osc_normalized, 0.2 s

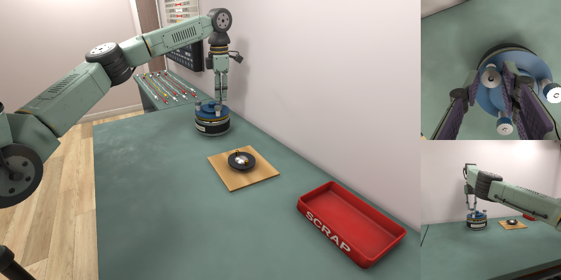R 866 52 130, 0 0 -100, -58 -81 0, 30. Base. Camera 319 -465 403, 58 61 -54, 71 -70 -4

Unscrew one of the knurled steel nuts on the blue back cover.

[0.003, -0.001, -0.004, -0.001, 0.000, -0.658, 0.51, 0.000, 0.000, 0.000]
